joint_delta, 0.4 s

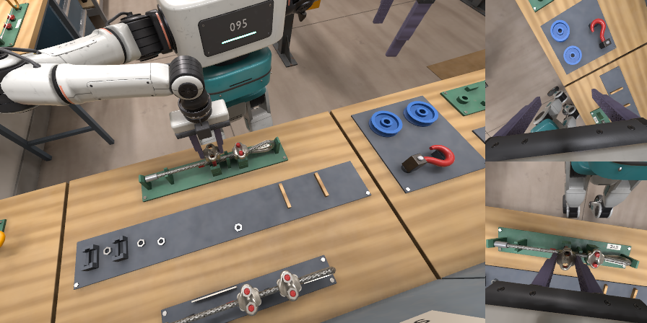R joints 118 50 -108 130 -74 82 -96, 330 -184 109, 0 0 -100, 14 99 0, 46. L joints 144 66 -105 110 -56 115 -70, 326 327 300, 0 0 -100, 88 -47 0, 128. Torso joints 340. Base. Camera 683 -216 646, -46 16 -87, 42 91 -5

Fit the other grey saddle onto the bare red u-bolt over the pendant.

R494500491504488490502490 L501500500499501501500500 B500500500
